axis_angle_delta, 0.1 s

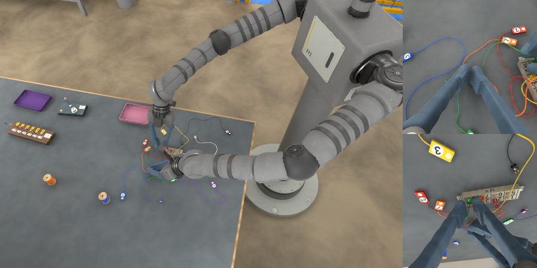R 722 -2 34, 22 35 -91, -85 52 0, 11. L 778 85 19, 59 -46 -67, -75 -62 -23, 2. Camera 730 611 1016, -16 -52 -84, -95 31 -2

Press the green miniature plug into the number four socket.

right position: 0.1 0.1 -0.2; gripper: 0.7
left position: -0.1 -0.1 -0.3; rotation: -0.33 0.93 -0.16 0.2; gripper: 0.6
